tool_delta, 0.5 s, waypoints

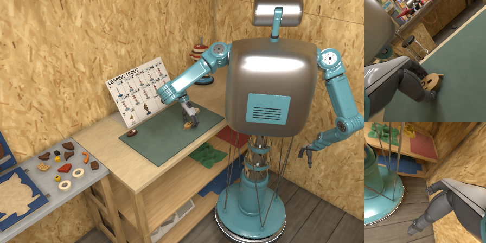R 669 1313 1286, -9 96 -26, -14 25 96, 96, tips 15 -12 123, 21 106 124, 4 106 125. L -10 1076 1382, -5 100 -5, -70 1 71, 43, tips 15 -18 124, 22 -74 126, 4 -77 125. Base. Camera 1950, -3 61 79, 100 5 0

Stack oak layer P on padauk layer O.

Rt500500500 L500500500500500500495t500497500i499504499m500503500 B500500500
